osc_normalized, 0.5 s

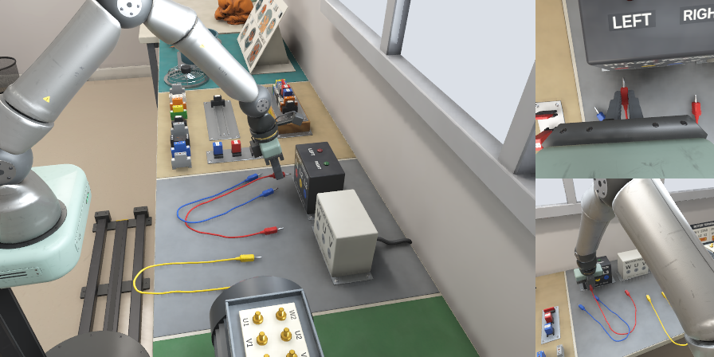R 620 148 59, 26 -1 -96, -1 -100 0, 12. Base. Camera 405 -787 753, 16 79 -60, 98 -19 0

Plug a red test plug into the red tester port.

[0.041, 0.006, -0.002, 0.011, 0.009, 0.000, 1.00, 0.000, 0.000, 0.000]
